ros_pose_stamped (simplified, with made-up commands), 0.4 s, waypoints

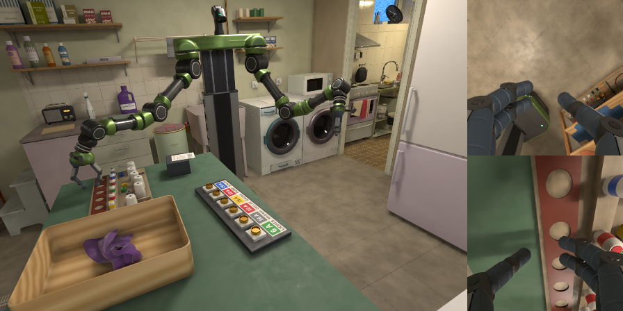R 600 -759 64, 14 3 -99, -18 98 0, 34, tips 0 -26 145, 12 25 147, -12 25 147. L 599 470 114, 0 0 -100, 77 -63 0, 30, tips 0 24 145, 12 -23 147, -12 -23 147. Base. Camera 1667 -376 529, -90 22 -38, 27 96 -7
right_pose: {position: {x: 0.6001, y: -0.7585, z: 0.0640}, orientation: {x: -0.093, y: 0.993, z: 0.008, w: 0.069}}
right_gripper: {position: 0.0337}
right_thumb: {thumb_x: 0.0000, thumb_y: -0.0262, thumb_z: 0.1453}
right_index: {index_x: 0.0115, index_y: 0.0246, index_z: 0.1467}
right_middle: {middle_x: -0.0115, middle_y: 0.0246, middle_z: 0.1467}
left_pose: {position: {x: 0.5987, y: 0.4697, z: 0.1143}, orientation: {x: -0.904, y: -0.428, z: 0.000, w: 0.000}}
left_gripper: {position: 0.0300}
left_thumb: {thumb_x: 0.0000, thumb_y: 0.0241, thumb_z: 0.1453}
left_index: {index_x: 0.0115, index_y: -0.0231, index_z: 0.1468}
left_middle: {middle_x: -0.0115, middle_y: -0.0231, middle_z: 0.1468}
base: {forward: 0.0000, left: 0.0000, turn_left: 0.000}

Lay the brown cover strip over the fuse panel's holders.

right_pose: {position: {x: 0.6024, y: -0.7583, z: 0.0518}, orientation: {x: -0.093, y: 0.993, z: 0.007, w: 0.070}}
right_gripper: {position: 0.0341}
right_thumb: {thumb_x: 0.0000, thumb_y: -0.0257, thumb_z: 0.1454}
right_index: {index_x: 0.0115, index_y: 0.0249, index_z: 0.1468}
right_middle: {middle_x: -0.0115, middle_y: 0.0249, middle_z: 0.1468}
left_pose: {position: {x: 0.5985, y: 0.4697, z: 0.1141}, orientation: {x: -0.904, y: -0.428, z: 0.000, w: 0.000}}
left_thumb: {thumb_x: 0.0000, thumb_y: 0.0244, thumb_z: 0.1461}
left_index: {index_x: 0.0115, index_y: -0.0234, index_z: 0.1469}
left_middle: {middle_x: -0.0115, middle_y: -0.0234, middle_z: 0.1469}
base: {forward: 0.0001, left: 0.0001, turn_left: 0.000}
